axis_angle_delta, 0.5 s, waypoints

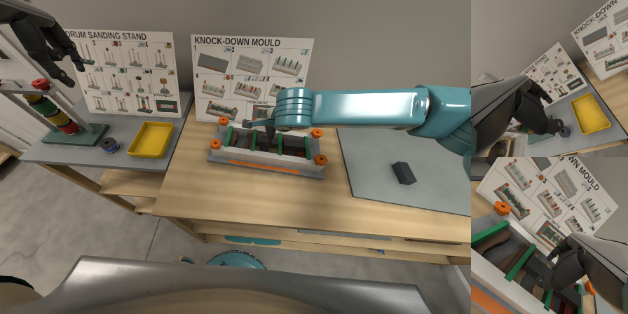R 522 -79 904, 2 2 -100, 99 -10 2, 24, tips 15 19 124, 15 75 126, 6 43 71. L 466 363 1125, 1 0 -100, -97 -25 -1, 26, tips 15 -18 124, 15 -76 125, 6 -43 74. Base. Camera 163 5 1292, 57 4 -82, 7 -100 0

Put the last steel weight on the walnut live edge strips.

right position: -1.2 -6.9 2.0; rotation: 0.00 0.04 1.00 10.6; gripper: 2.5; thumb: 0.0 0.0 0.0; index: 0.0 0.0 0.0; middle: 0.0 0.1 0.3
left position: 0.0 0.0 0.0; gripper: 2.6; thumb: 0.0 0.0 0.0; index: -0.1 0.0 0.0; middle: 0.0 0.0 -0.1
base: 0.0 0.0 0.0
